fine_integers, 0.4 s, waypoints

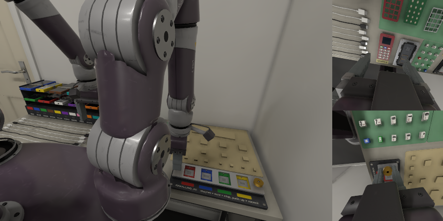R 269 -240 52, 0 0 -100, 100 6 0, 26. L 332 92 143, 0 0 -100, 0 -100 0, 94. Base. Camera -128 -286 438, 88 19 -44, 22 -98 1
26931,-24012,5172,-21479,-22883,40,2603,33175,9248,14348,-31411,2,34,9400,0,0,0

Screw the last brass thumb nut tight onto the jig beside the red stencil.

27023,-24016,4921,-21691,-22679,54,1810,33176,9200,14405,-31414,2,21,9400,30,31,1
